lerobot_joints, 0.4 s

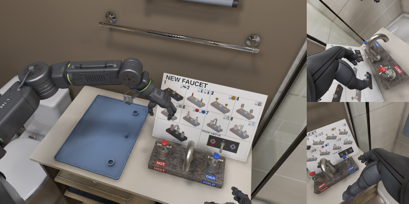R joints 11 76 -1 123 80 -55 76, 488 -276 261, 16 74 -65, 92 -35 -18, 81, tips 13 -10 103, 18 89 104, 3 90 105, -11 90 102, -24 88 86. L joints 95 30 -86 82 95 -59 -8, 597 35 263, 5 2 -100, -51 86 -1, 50, tips 12 -8 104, 20 -70 105, 5 -70 105, -9 -33 55, -18 -33 50. Torso joints 757. Base. Camera 182 -295 885, 52 46 -72, 67 -74 1
{"right_j1.pos": 10.7, "right_j2.pos": 76.3, "right_j3.pos": -0.9, "right_j4.pos": 122.8, "right_j5.pos": 79.7, "right_j6.pos": -54.6, "right_j7.pos": 76.1, "right_grip.pos": 100, "right_thumb_x.pos": 12.5, "right_thumb_y.pos": -10.4, "right_thumb_z.pos": 103.3, "right_index_x.pos": 17.7, "right_index_y.pos": 89.0, "right_index_z.pos": 104.3, "right_middle_x.pos": 3.3, "right_middle_y.pos": 89.6, "right_middle_z.pos": 105.3, "right_ring_x.pos": -10.5, "right_ring_y.pos": 89.9, "right_ring_z.pos": 102.2, "right_little_x.pos": -23.6, "right_little_y.pos": 87.9, "right_little_z.pos": 85.7, "left_j1.pos": 95.1, "left_j2.pos": 29.6, "left_j3.pos": -86.1, "left_j4.pos": 82.5, "left_j5.pos": 95.0, "left_j6.pos": -59.2, "left_j7.pos": -7.7, "left_grip.pos": 62, "left_thumb_x.pos": 12.1, "left_thumb_y.pos": -7.9, "left_thumb_z.pos": 104.5, "left_index_x.pos": 19.7, "left_index_y.pos": -70.2, "left_index_z.pos": 105.4, "left_middle_x.pos": 5.1, "left_middle_y.pos": -70.2, "left_middle_z.pos": 105.2, "left_ring_x.pos": -8.7, "left_ring_y.pos": -33.5, "left_ring_z.pos": 54.9, "left_little_x.pos": -18.1, "left_little_y.pos": -32.6, "left_little_z.pos": 49.6, "t1.pos": 756.9, "forward.pos": 0.0, "left.pos": 0.0, "turn_left.pos": 0.0}

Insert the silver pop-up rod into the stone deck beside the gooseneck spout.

{"right_j1.pos": 10.7, "right_j2.pos": 76.3, "right_j3.pos": -1.0, "right_j4.pos": 122.7, "right_j5.pos": 79.7, "right_j6.pos": -54.6, "right_j7.pos": 76.0, "right_grip.pos": 100, "right_thumb_x.pos": 12.5, "right_thumb_y.pos": -10.3, "right_thumb_z.pos": 103.3, "right_index_x.pos": 17.8, "right_index_y.pos": 89.0, "right_index_z.pos": 104.3, "right_middle_x.pos": 3.3, "right_middle_y.pos": 89.6, "right_middle_z.pos": 105.3, "right_ring_x.pos": -10.6, "right_ring_y.pos": 89.9, "right_ring_z.pos": 102.2, "right_little_x.pos": -23.6, "right_little_y.pos": 87.8, "right_little_z.pos": 85.8, "left_j1.pos": 93.2, "left_j2.pos": 37.7, "left_j3.pos": -85.9, "left_j4.pos": 91.2, "left_j5.pos": 94.3, "left_j6.pos": -58.7, "left_j7.pos": -7.2, "left_grip.pos": 62, "left_thumb_x.pos": 12.1, "left_thumb_y.pos": -7.3, "left_thumb_z.pos": 104.4, "left_index_x.pos": 19.8, "left_index_y.pos": -70.1, "left_index_z.pos": 105.4, "left_middle_x.pos": 5.0, "left_middle_y.pos": -70.2, "left_middle_z.pos": 105.1, "left_ring_x.pos": -8.7, "left_ring_y.pos": -33.4, "left_ring_z.pos": 55.0, "left_little_x.pos": -17.8, "left_little_y.pos": -32.6, "left_little_z.pos": 49.7, "t1.pos": 756.9, "forward.pos": 0.1, "left.pos": -0.1, "turn_left.pos": 0.0}
